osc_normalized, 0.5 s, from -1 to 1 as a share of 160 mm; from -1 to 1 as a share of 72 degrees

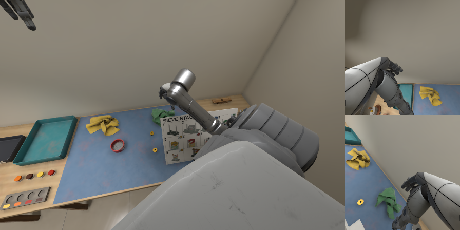R 498 -379 260, 0 2 -100, 98 -18 0, 90, tips 10 -2 134, 25 104 135, 6 104 135, -11 105 131. L 692 -61 670, 0 0 -100, -100 0 0, 104, tips 9 10 133, 25 -112 135, 6 -113 135, -11 -113 131. Base. Head -43 52. Camera 111 -54 783, 45 -43 -79, -69 -73 0

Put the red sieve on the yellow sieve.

[0.353, 0.648, -0.193, -0.009, 0.004, 0.009, -0.75, 0.000, 0.000, 0.000, 0.000, 0.000, 0.000, 0.000, 0.000, 0.000, 0.000, 0.000, 0.000, 0.000, 0.000, 0.000, 0.000, 0.000, 0.000, -1.00, 0.000, 0.000, 0.000, 0.000, 0.000, 0.000, 0.000, 0.000, 0.000, 0.000, 0.000, 0.000, 0.000, 0.000, 0.000, 0.000, 0.000]
